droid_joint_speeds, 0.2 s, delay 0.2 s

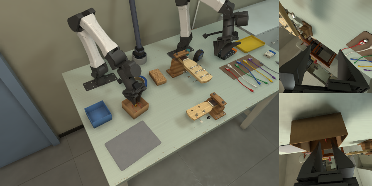R joints 19 -19 143 18 90 3, 328 -208 47, 58 19 -79, -28 96 3, 28. L joints -33 -16 123 50 50 -15, 319 347 135, 61 -38 -70, 1 89 -46, 75. Camera 840 -488 796, -56 33 -76, 50 87 1

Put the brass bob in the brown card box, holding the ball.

[0.13, -0.54, -0.03, 0.04, 0.19, 0.01, 0.33, 0.00, 0.00, 0.00, 0.00, 0.00, 0.00, 0.00]
